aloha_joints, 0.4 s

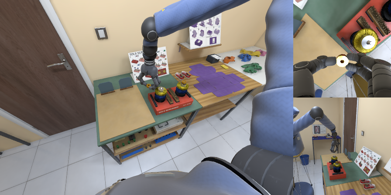R joints 125 32 -126 119 -62 18 -58, 668 -147 977, 1 1 -100, -64 -77 -1, 23, tips 0 -26 158, 15 21 160, -15 20 160. Torso joints 638. Head -12 47. Camera 134 -21 1453, 67 -14 -73, -21 -98 0
[2.181, 0.558, -2.191, 2.081, -1.081, 0.308, -1.011, 0.15, 0.000, -0.026, 0.158, 0.015, 0.021, 0.160, -0.015, 0.020, 0.160, 0.638, -0.209, 0.819]

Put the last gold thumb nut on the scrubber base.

[2.206, 0.716, -2.187, 2.110, -1.183, 0.306, -1.287, 0.06, 0.000, -0.020, 0.156, 0.015, 0.016, 0.158, -0.015, 0.014, 0.158, 0.636, -0.209, 0.819]
